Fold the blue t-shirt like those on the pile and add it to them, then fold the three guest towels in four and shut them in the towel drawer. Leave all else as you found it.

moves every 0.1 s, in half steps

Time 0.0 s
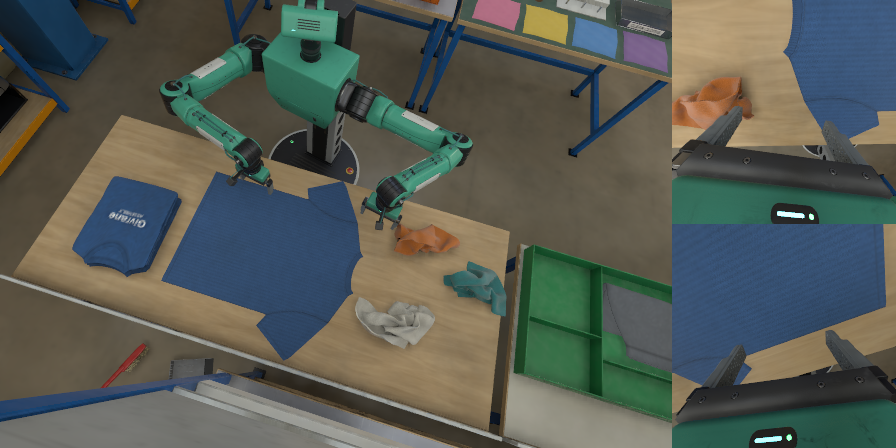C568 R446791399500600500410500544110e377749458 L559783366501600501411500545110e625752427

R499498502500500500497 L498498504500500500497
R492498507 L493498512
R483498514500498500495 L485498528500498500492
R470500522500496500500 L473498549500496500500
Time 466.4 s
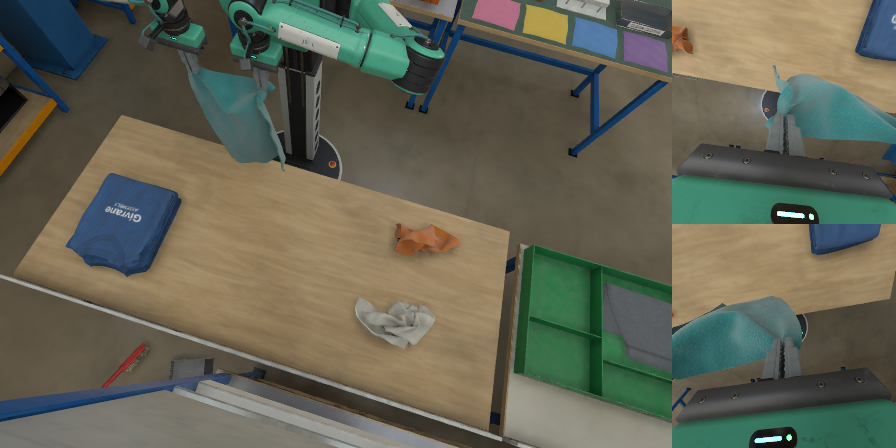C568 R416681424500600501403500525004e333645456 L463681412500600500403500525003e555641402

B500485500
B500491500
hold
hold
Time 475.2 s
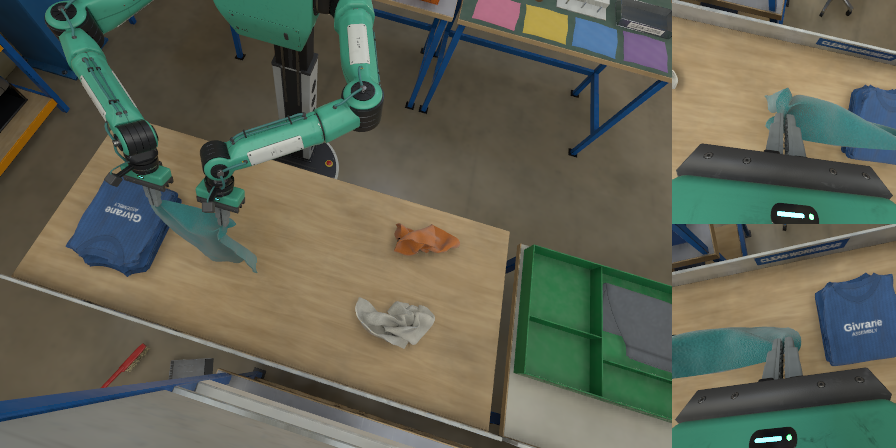C568 R391730348491594466403500525004e343671442 L441731335491594466403500525003e530668394

R513562555507500499500 L514562553507500499500
R513562555505500498500 L513562555505500498500
R513562555505500498500 L514560553505498498500
R513560555505500498500e493526510 L514560553505498498500e510526503
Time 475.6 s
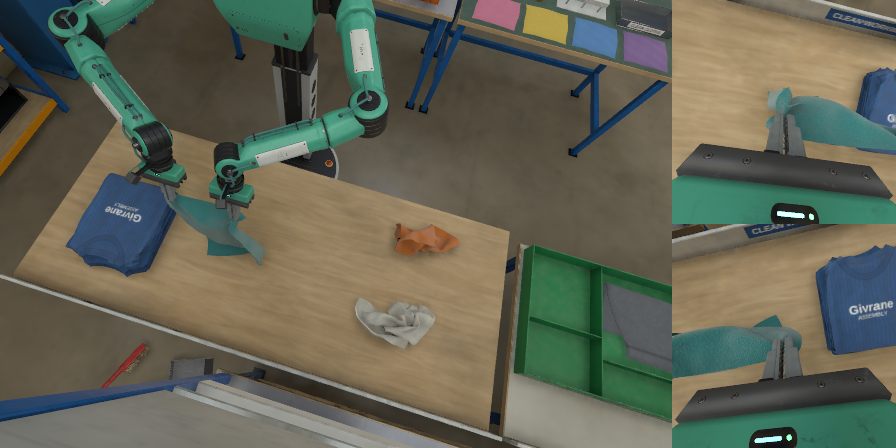C568 R393744359492595470403500526004e339679446 L444744346492595471403500525003e534675395

R516562554508498498500 L514562553506500497500
R514560553 L515560552506500497500
R513562555505500498500 L516562554507500499500
R513558555507500499500 L514558553505500498500
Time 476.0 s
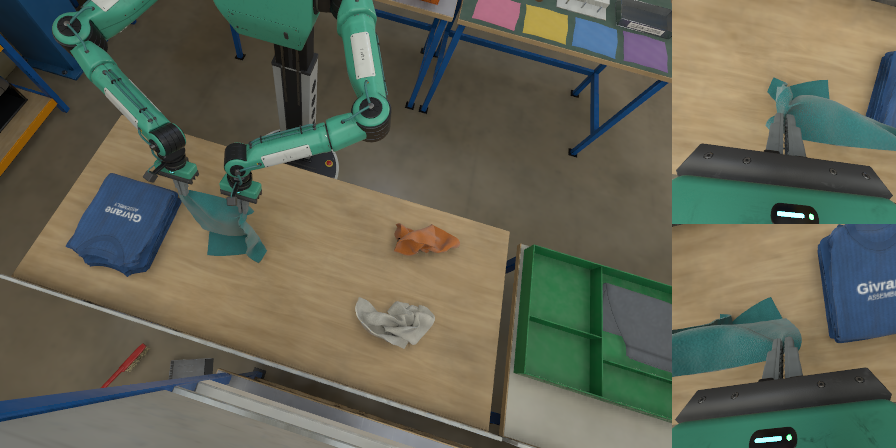C568 R396758371494597475403500525004e336685449 L447758357493597475403500525003e538681396

R515558556508500498500 L513560555505500498500e504528505
R515560556506500497500e497528510 L513560555505498498500
R513560555505500498500 L516560554505498498500
R513558555505500498500 L516558554507500499500
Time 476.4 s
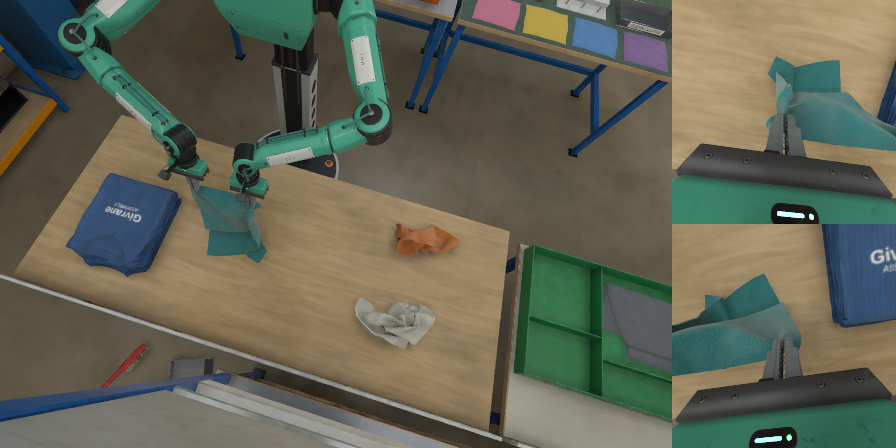C568 R400771382495598479403500525004e335691451 L450772369495598479403500525003e539687397

R514558558507500499500 L516560554507500499500
R515556556507500499500 L513558555505500498500
R515558556505500498500 L515558556506500497500e498532508
R515558556505500498500 L515558556506500497500e498530508
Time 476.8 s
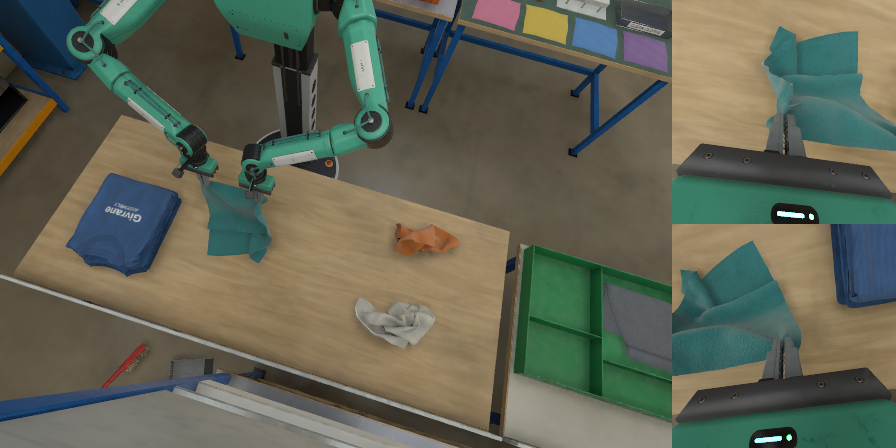C568 R403785394496599484403500525004e335699455 L453785381496599484403500525003e541694400

R515556556505500498500 L514560558505500498500e499536511
R516554559508500498500 L514558558507498499500e499536511
R516554559508500498500e506528510 L515558556507498499500e499534511
R515554556505500498500e507526508 L515558556505500498500
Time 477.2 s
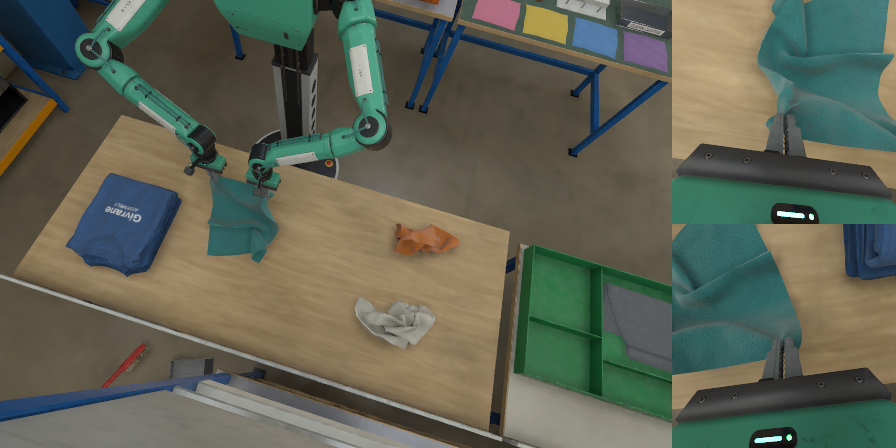C568 R406797406497599489403500526004e336706457 L456798393497599489403500525003e541702402

R516554559505498498500 L517558557505500498500
R516552559505498498500 L516556559506500497500
R515552560507500499500 L516554559506500497500
R515552560507500499500 L516556559507500499500
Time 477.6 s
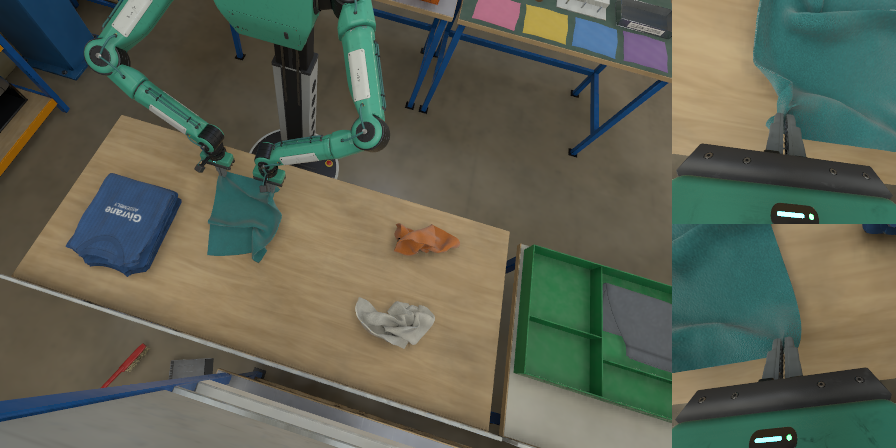C568 R409809419498600494403500525004e337713461 L459811406499600494403500525003e541710405

R515552560506500497500 L516556559507500499500
R517552561505500498500e510532515 L518554560505498498500e493534517
R517552561505500498500e514530512 L516550559504498497500e493530517
R516544559e510530515 L516546559503500499500e497532519
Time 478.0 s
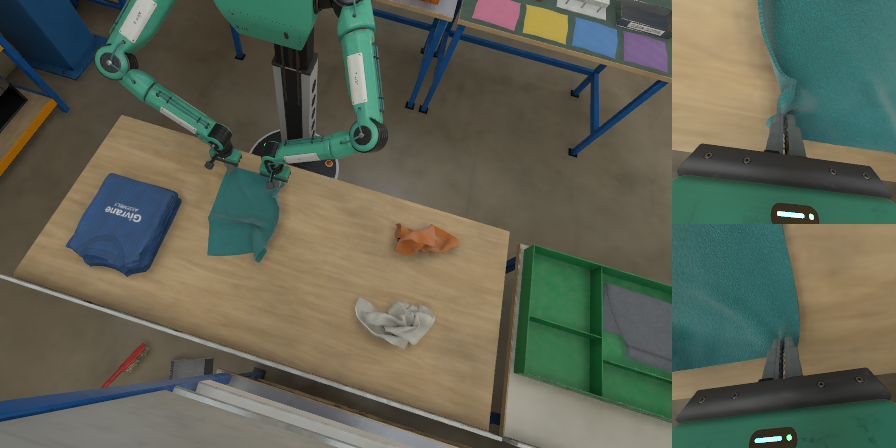C568 R412820430499600498403500525004e339720464 L462821417500600498403500525003e541718409

R514536558503500499500e507528517 L514538558503500499500
R512526550e506522515 L512524550
R510516537 L510514537
R506506519 L506506519
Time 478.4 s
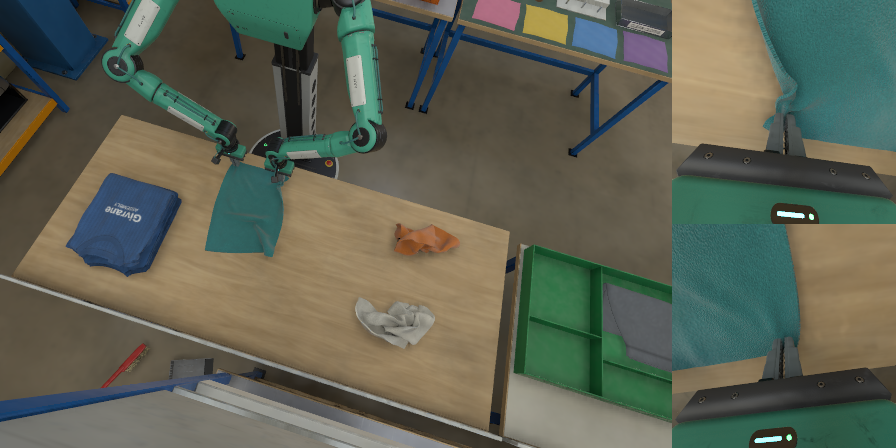C568 R415827442500600500403500525004e340725468 L465829429500600500403500525003e542723413

R502500508
hold
hold
hold
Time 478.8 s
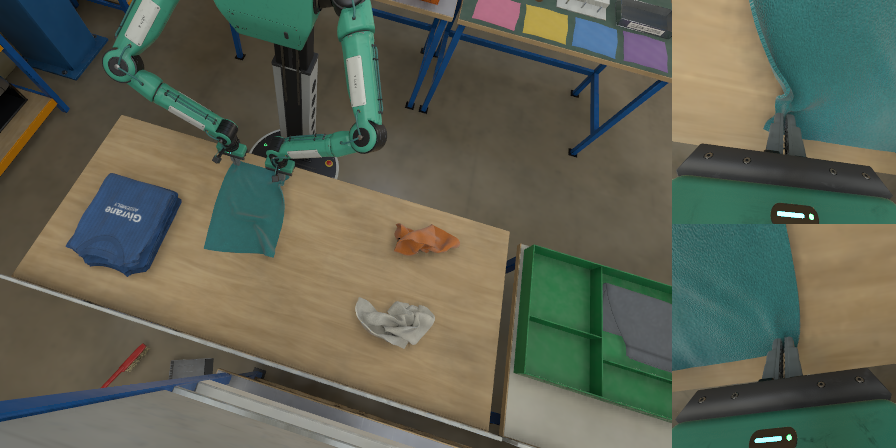C568 R415827443500600500403500525004e340726468 L465829429500600500403500525003e542723413

hold
L506504501500500500510
L512508502500500500519
L516506504
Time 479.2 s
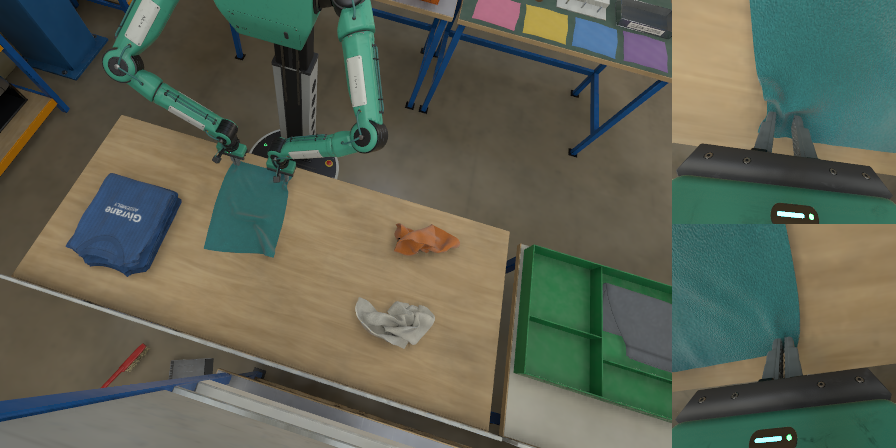C568 R415827443500600500403500525004e340726468 L467830430500600500403500525022e543723413

L516502504500500500509
L518502505
L518502505500500500509
L518500505
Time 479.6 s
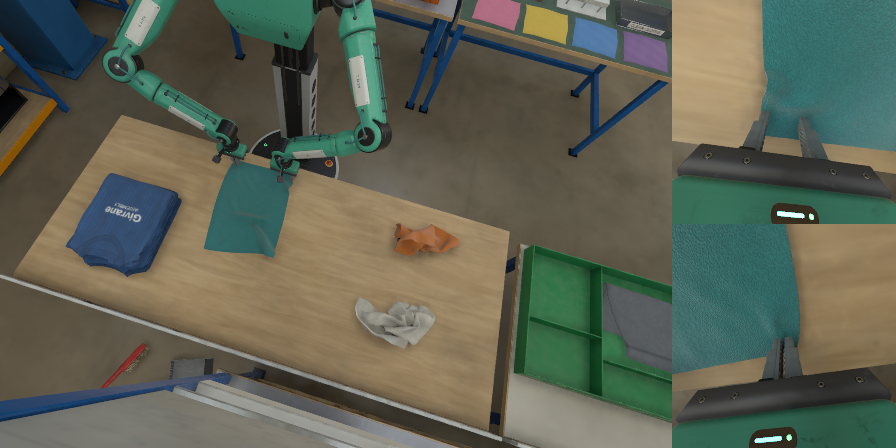C568 R415827443500600500403500525004e340726468 L470831430500600500403500525040e546723414

L517498507
L512492507
L507480504500500500497
L501464503500500500496
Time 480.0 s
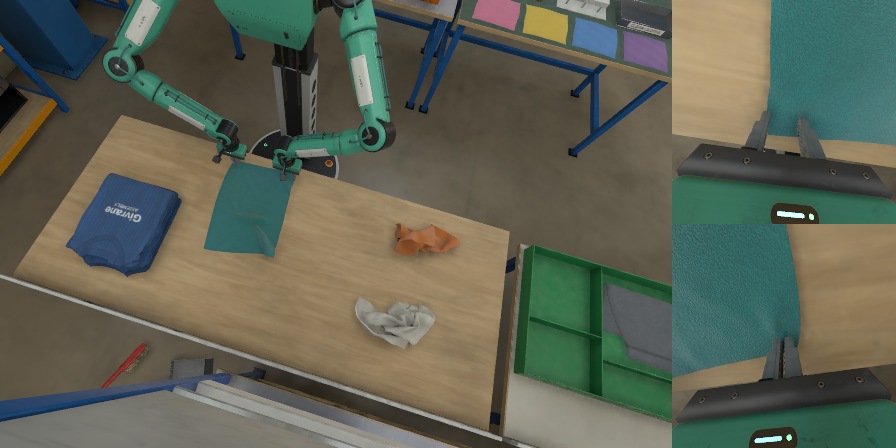C568 R415827443500600500403500525004e340726468 L473828431500600500403500525036e549722414

L500454504e508474486
L502450505
L503450504
L500460504
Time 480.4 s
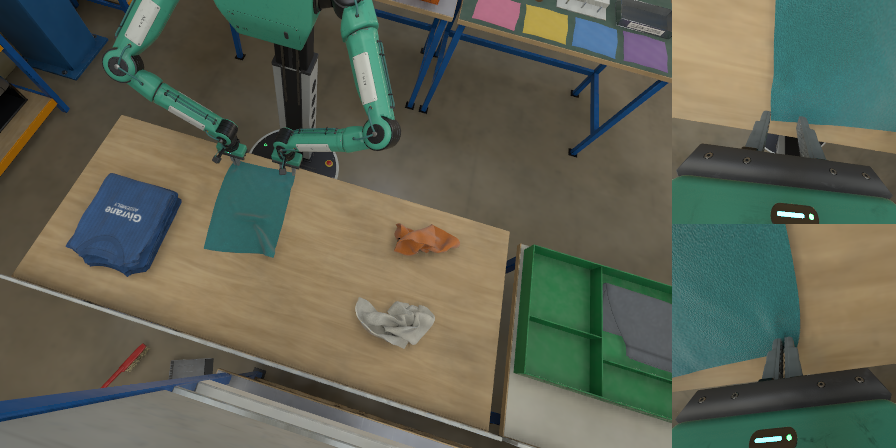C568 R415827443500600500403500525004e340726468 L473817431500600500403500525036e551717412

L501472503500500500503
L501486503
hold
L499498502
hold
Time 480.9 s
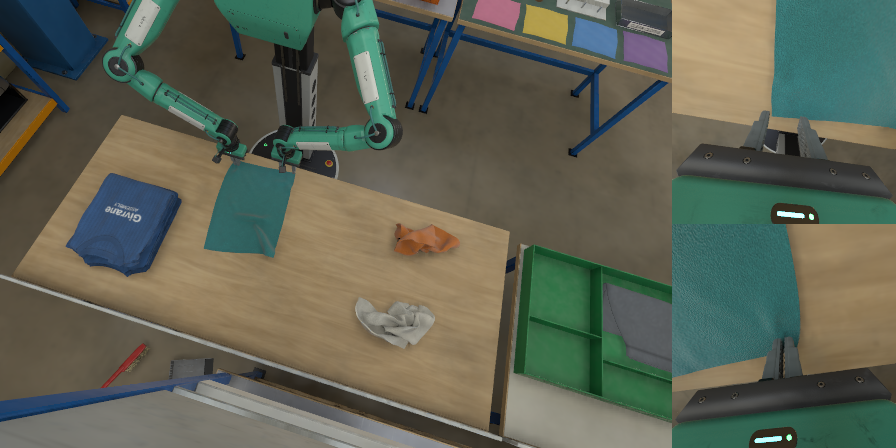C568 R415827443500600500403500525004e340726468 L473815432500600500403500525039e552715412

hold
hold
L500508504
L499520506500498500500
L498534508500494500500
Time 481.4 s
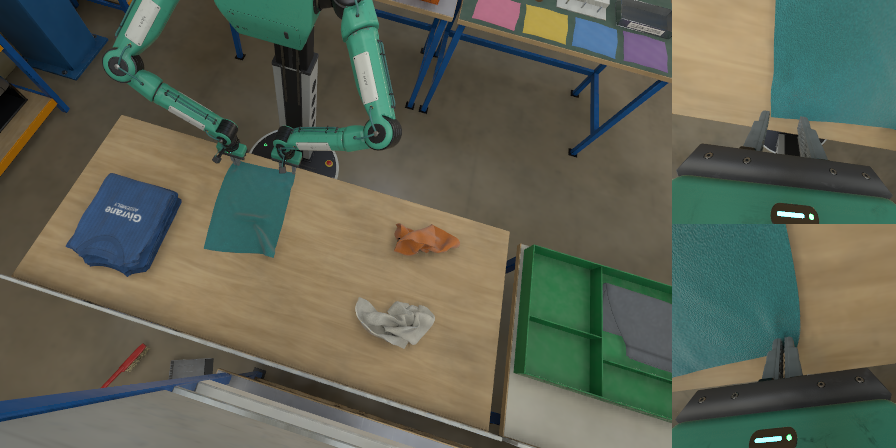C568 R415827443500600500403500525004e340726468 L473817432500600500403500525039e552717412

L497542510500492500500e485524508
L498546512500492500500e484526509
L497544510500492500500e484526512
L498536508500494500500
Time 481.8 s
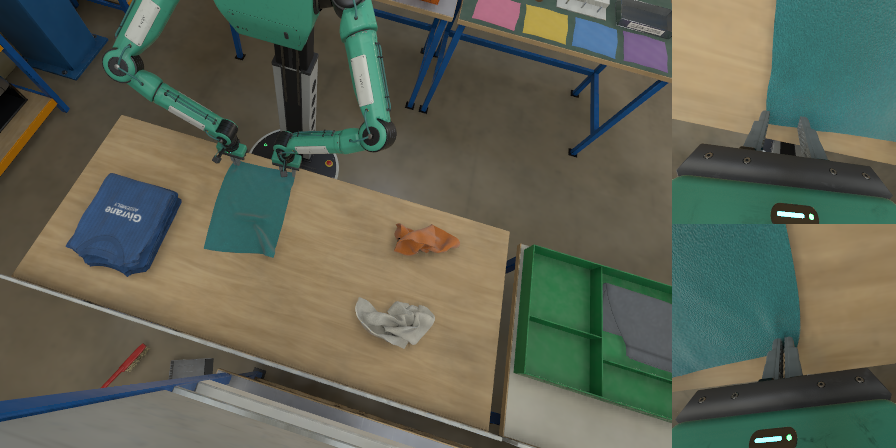C568 R415827443500600500403500525004e340726468 L472826434500600501402500519039e549722415

L498524508499496502500
L499510506
hold
L500498500498500499497
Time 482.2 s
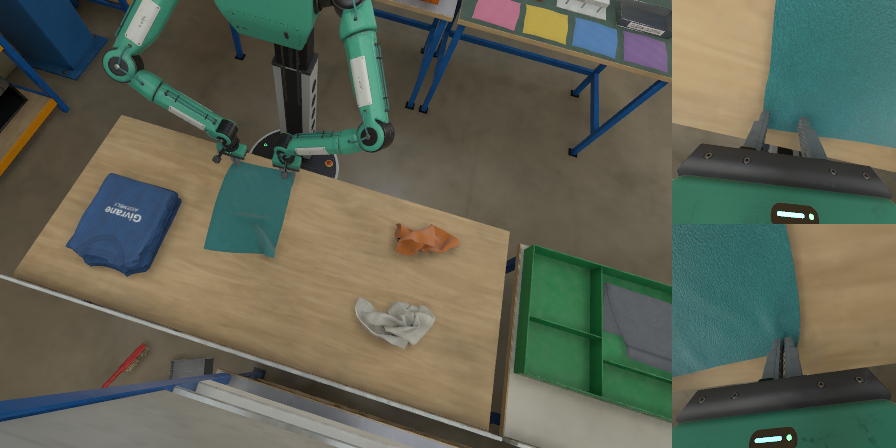C568 R415827443500600500403500525004e340726468 L472830435500600500401500517039e548725416

hold
hold
hold
L501500503
L501502503
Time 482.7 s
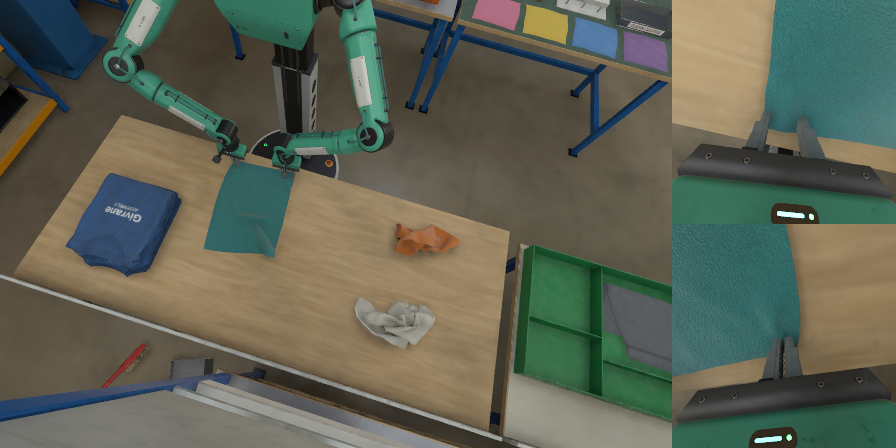C568 R415827443500600500403500525004e340726468 L472830435500600500401500517036e548725416

L500504500500500500503
L500504500
L501504503500500500497
hold
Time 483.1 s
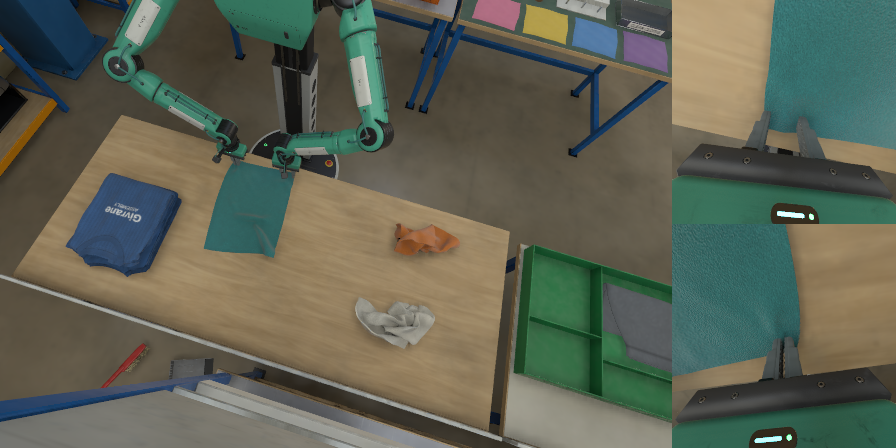C568 R415827443500600500403500525004e340726468 L471831435500600500401500517036e548725416

hold
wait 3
L501504503500500500495
L499504502
L496504503500500500490
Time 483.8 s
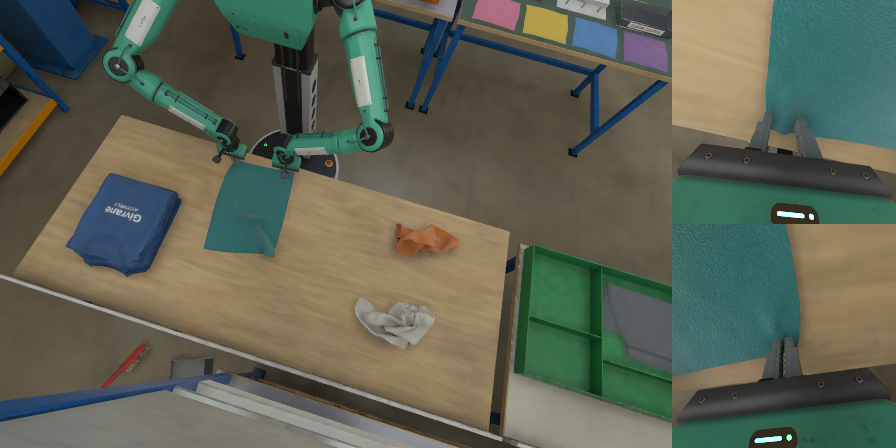C568 R415827443500600500403500525004e340726468 L471831435499600500401499517025e548725416

L494504503
L494504503501500498496
L494504503
L495504504500500500494
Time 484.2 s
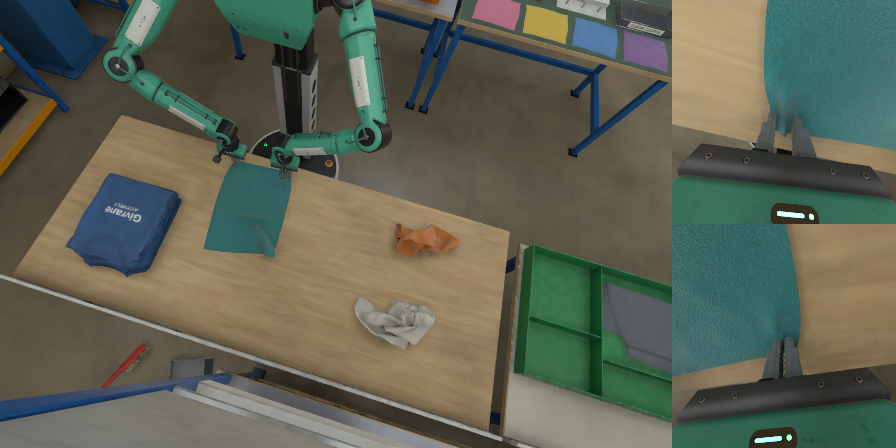C568 R415827443500600500403500525004e340726468 L470831435500600500401500517015e546725416

L494504503
L495504504500500500495
L494504503
L495504504500500500495
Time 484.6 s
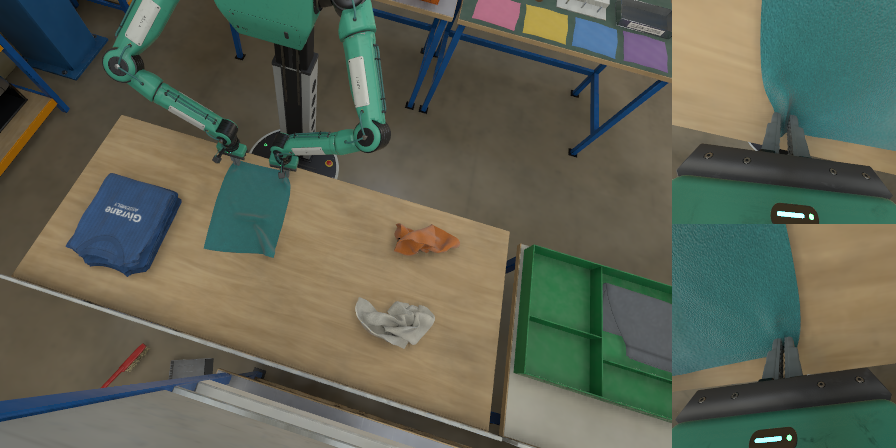C568 R415827443500600500403500525004e340726468 L468831435500600500401500517004e545726416

L493504505500500500495
hold
hold
hold
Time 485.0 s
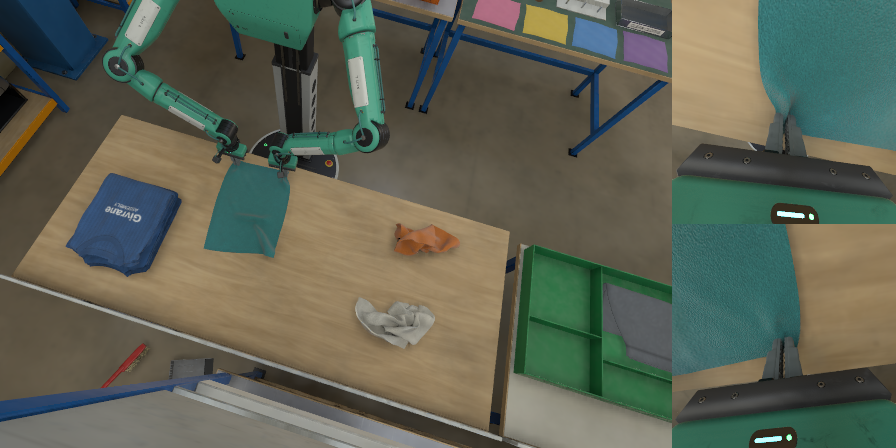C568 R415827443500600500403500525004e340726468 L468831435500600500401500517004e545726416

L498504504500500500490
hold
hold
L501504503
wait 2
R498486499 L499488497500502500500
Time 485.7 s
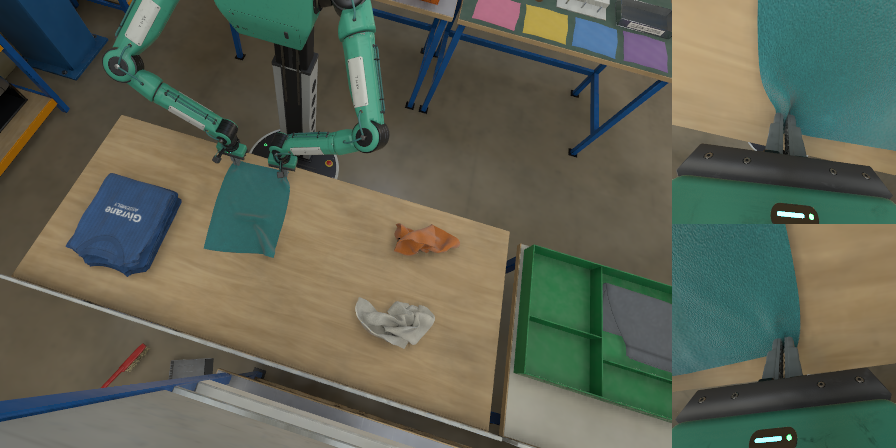C568 R415827443500600500403500525004e340726468 L468831435500600500401500517004e544726416

R498470499 L496470491500504500500
R496452498 L491448484500506500500
R496440495 L491432479500506500500e504460475
R497428494 L489422478500508500500e506452472
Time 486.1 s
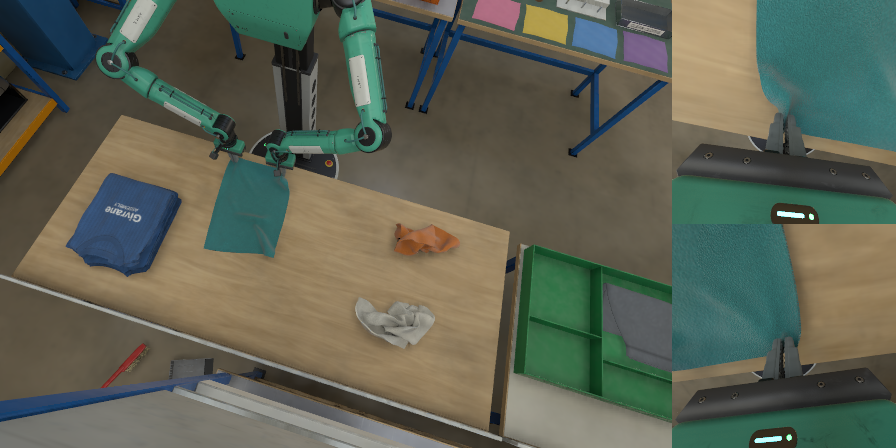C568 R415818441500600499403500525004e337721468 L466821431500600500402500520004e545721412

R496424495 L492416477500508500500e506450472
R496420491e481456485 L494414481500506500500e509450475
R497418489502500501500e484454484 L495412484500504500500e510450478
R497416489e484456487 L495412484e509452480
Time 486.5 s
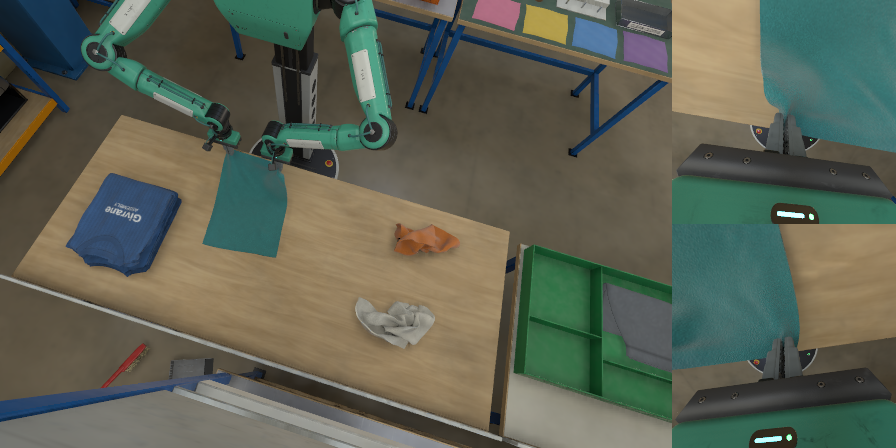C568 R414801439500600500403500525004e332712465 L464802426500600500403500524004e548710407

R498416487e483458489 L495412484e510452482
R496416486e486456488 L496412486e509454484
R496414486e486454488 L495412488e509452484
R497414485e488454489 L499412490e508452486
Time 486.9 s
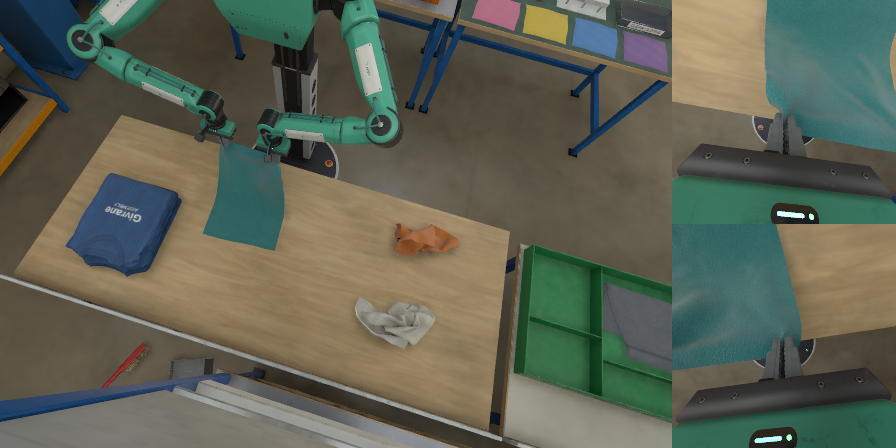C568 R413782436500600500403500525004e328702463 L463783423500600500403500525004e550699404

R496412486e490454490 L498410492e507452488
R497412489e490454490 L497412494e506454489
R499410493e491454491 L497410496e504452488
R500410496e494454490 L500410500
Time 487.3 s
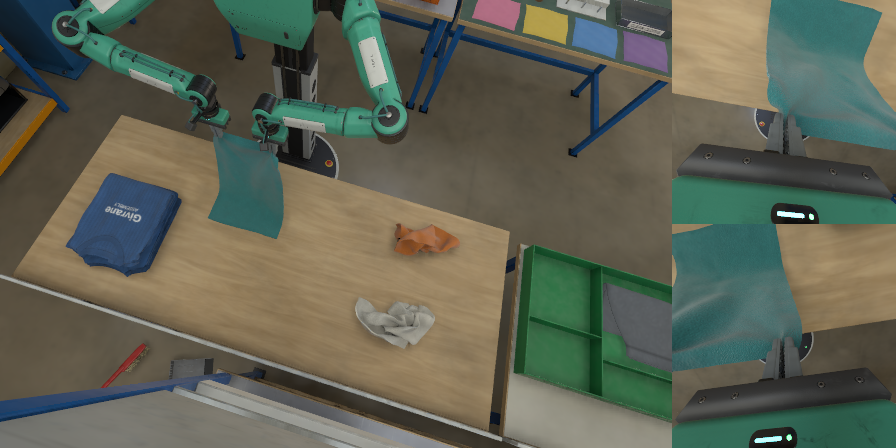C568 R412765433500600500403500525004e326692461 L463766420500600500403500525004e552689401

R500412500e492454493 L501410503
R502410505e495452493 L502410505502502501500
R502410508 L502410508
R503410511 L502412513
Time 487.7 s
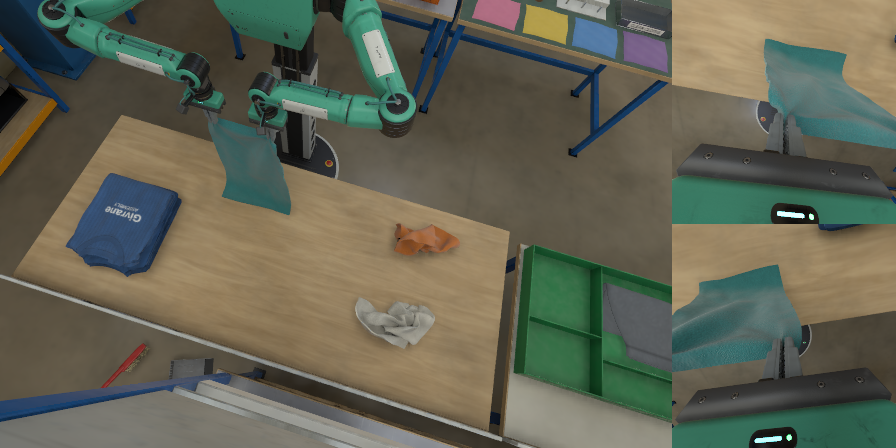C568 R412743434500600500403500525004e324682460 L463744421499600500403499525004e553678400

R504412514 L503412515
R505418516 L504418518
R505426516 L504426518
R503440515 L503440515
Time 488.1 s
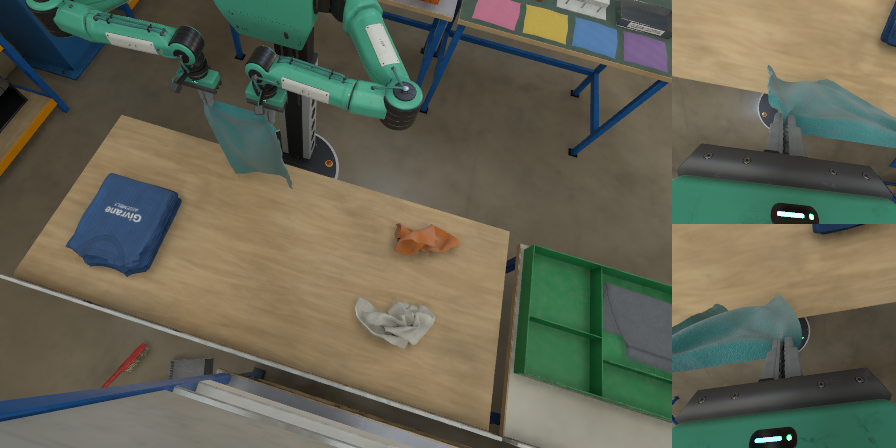C568 R413726436500600500403500525004e324673459 L464726424499600500403499525004e553669400

R503456511 L503456511e497470501
R503476506 L502476508
hold
hold
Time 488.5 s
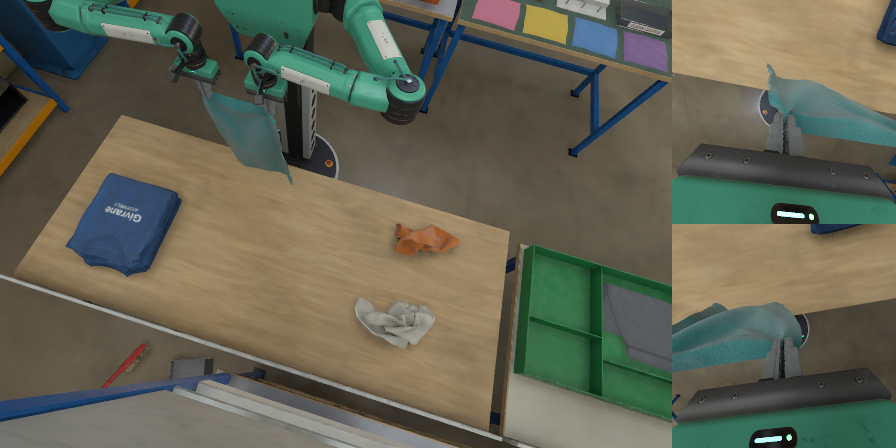C568 R413720438500600500403500525004e324669459 L464720425500600500403500525004e553665400

hold
hold
hold
hold
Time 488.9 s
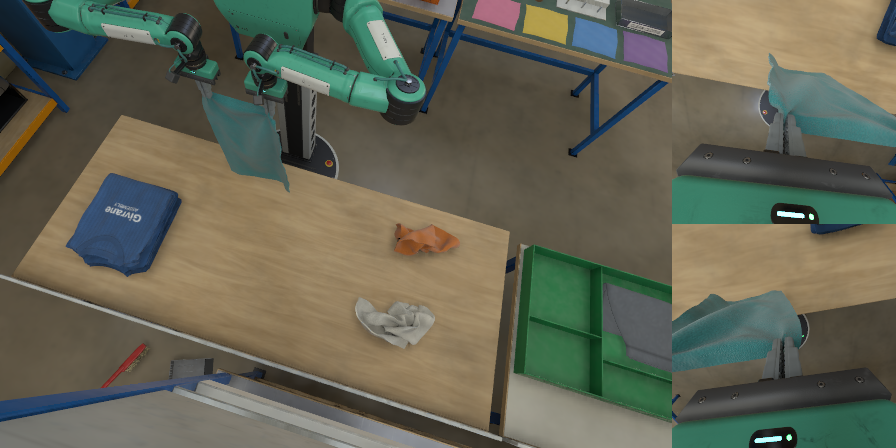C568 R413720438500600500403500525004e324670459 L464720425500600500403500525004e553665400

hold
hold
hold
hold
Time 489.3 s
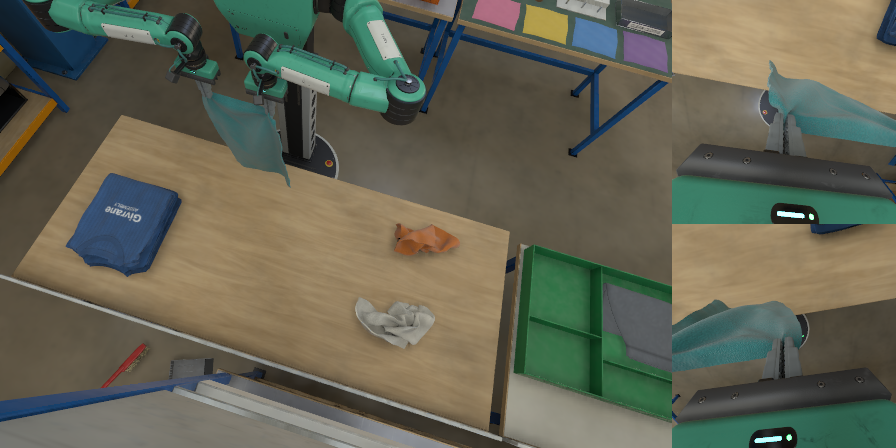C568 R413720438500600500403500525004e324670459 L464720425500600500403500525004e553665400

hold
hold
hold
hold
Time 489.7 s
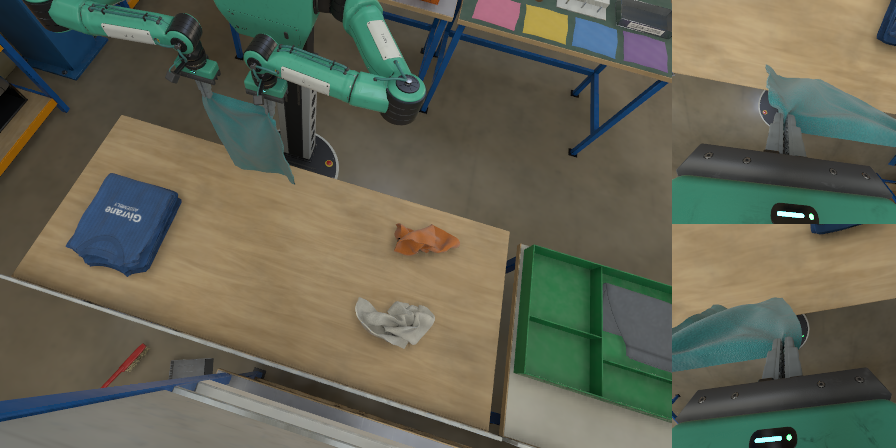C568 R413720438500600500403500525004e324670459 L464720425500600500403500525004e553665400

hold
hold
hold
hold
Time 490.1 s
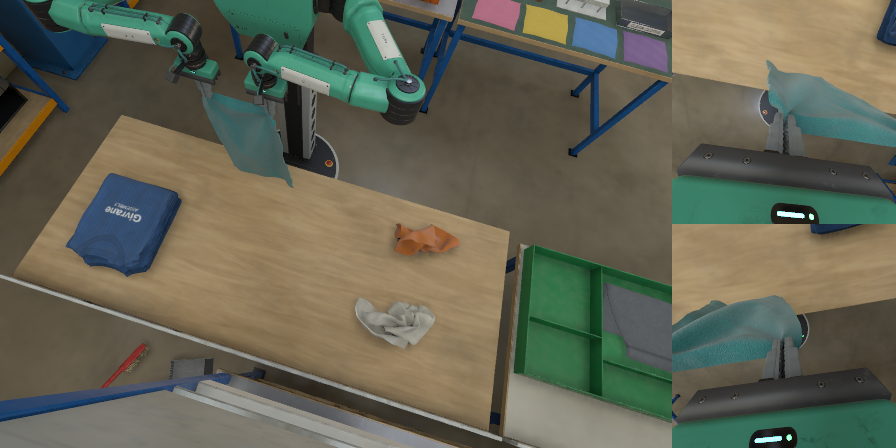C568 R413720438500600500403500525004e324670459 L464720425500600500403500525004e553665400

hold
hold
hold
hold
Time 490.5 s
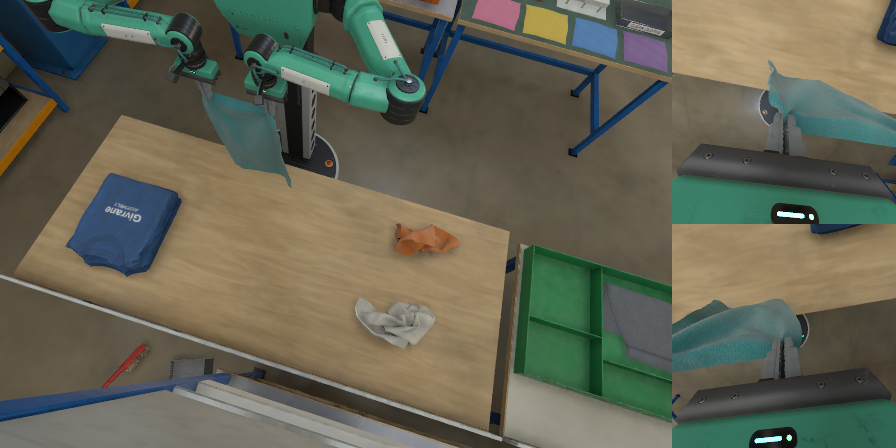C568 R413720438500600500403500525004e324670459 L464720425500600500403500525004e553665400

hold
hold
hold
hold
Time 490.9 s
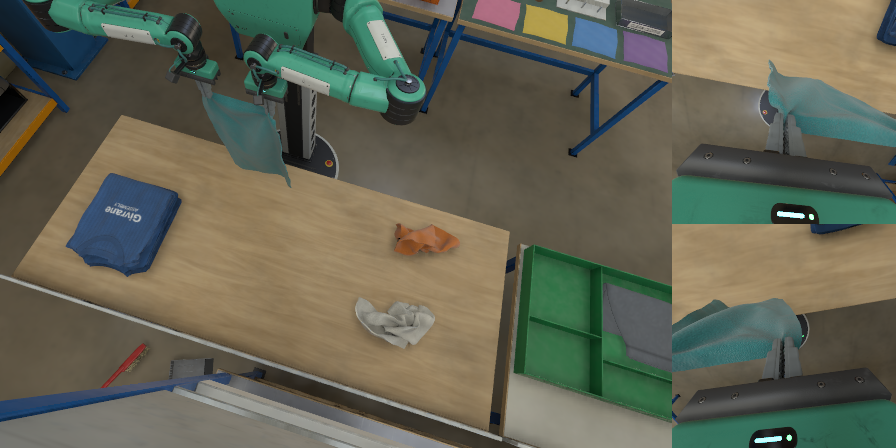C568 R413720438500600500403500525004e324670459 L464720425500600500403500525004e553665400

hold
hold
hold
hold
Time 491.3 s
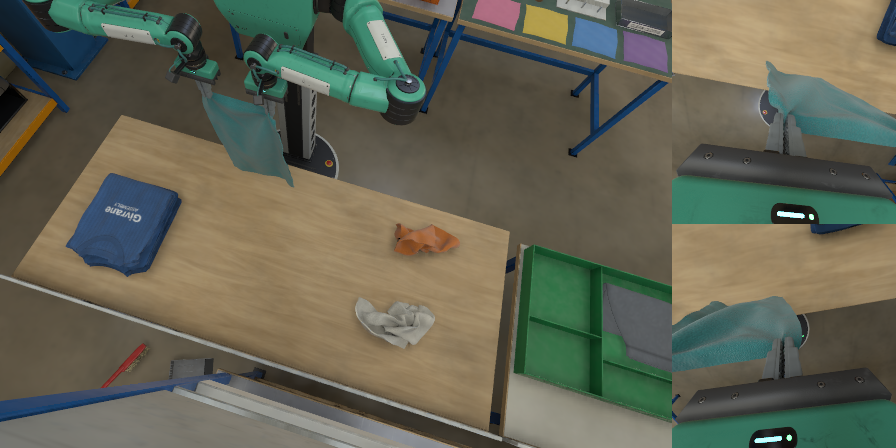C568 R413720438500600500403500525004e324670459 L464720425500600500403500525004e553665400

hold
hold
hold
hold
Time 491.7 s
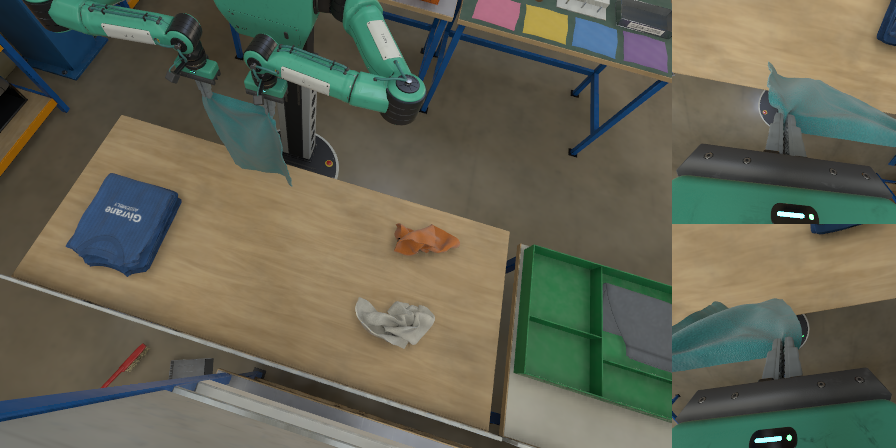C568 R413720438500600500403500525004e324670459 L464720425500600500403500525004e553665400

hold
hold
hold
hold
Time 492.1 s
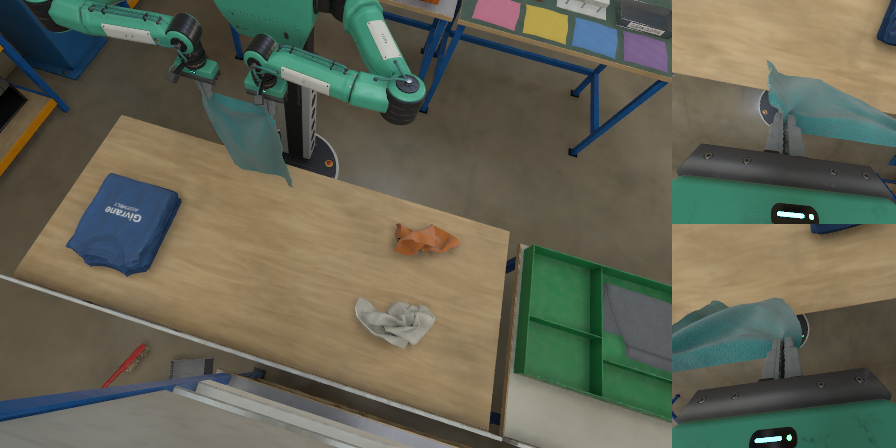C568 R413720438500600500403500525004e324670459 L464720425500600500403500525004e553665400

hold
hold
hold
R498500495 L498508495
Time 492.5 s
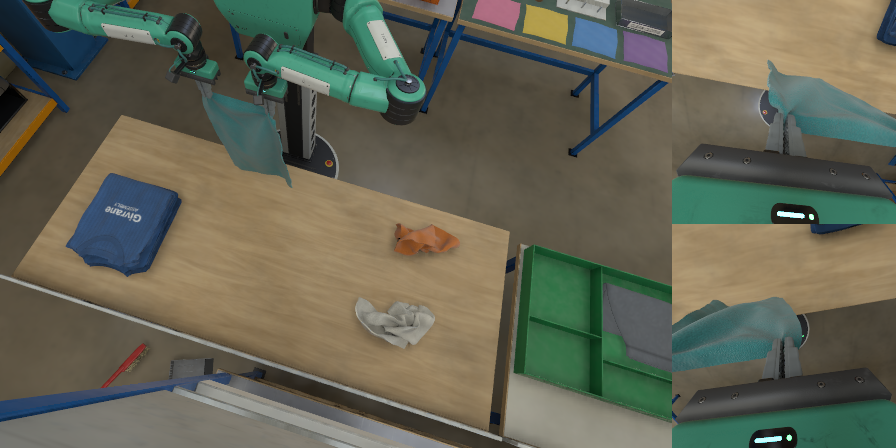C568 R413720438500600500403500525004e324670459 L464720425500600500403500525004e553665400

R495504484 L496520486
R493512471 L493530476
R490516463e497504501 L489536469
R491520459 L490544467
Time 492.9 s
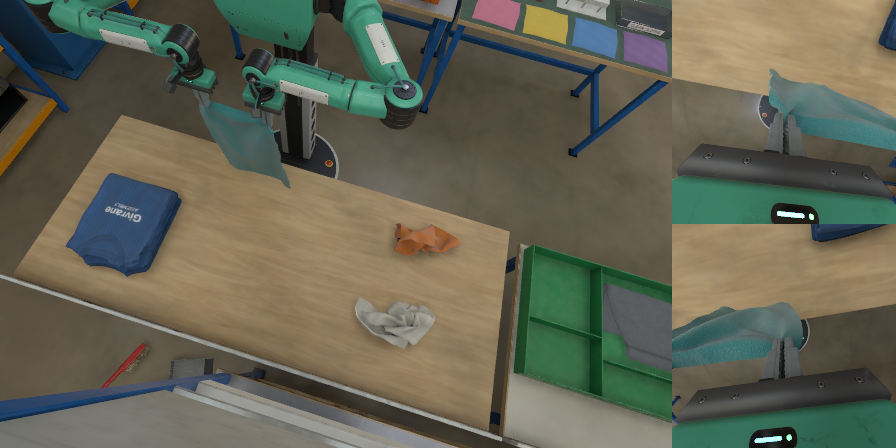C568 R411723430500600500403500525004e324670459 L462728419500600501403500525004e553669399

R490522456 L490546463
R489528458 L489546462
R490534460 L490548463
R490540460 L490548463e489516499
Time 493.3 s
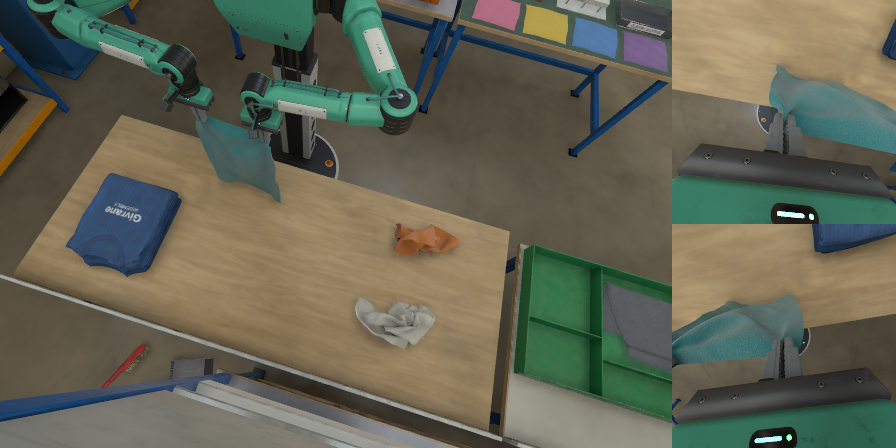C568 R409730420500600500403500525004e325674458 L460739410500600501403500525004e552675399

R490544460 L489548462e488514498
R490546463 L489546462e489522499
R490548465 L490546463
R490546463 L490544463
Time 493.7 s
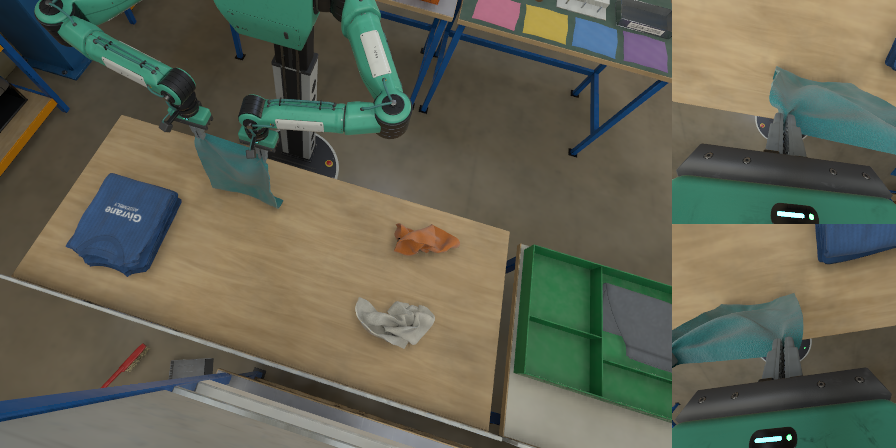C568 R407741412500600501403500525004e327679457 L458750401500600501403500525004e550679399

R490546463 L490544463
R490546460 L490542460
R488544459 L488540459
R489544458 L489540458
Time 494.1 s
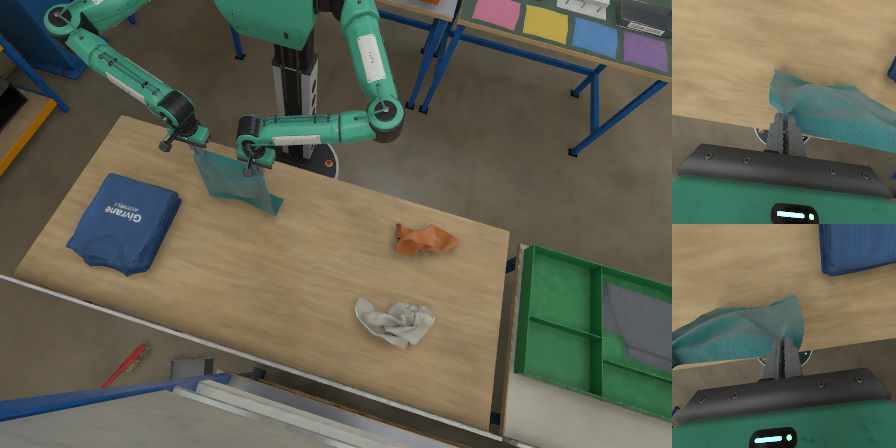C568 R404751402500600501403500525004e329684455 L455759392500600500403500525004e547684399

R489542458 L490540456
R489542458e519514485 L488540455
R488540455 L487538452
R488538455 L486536454
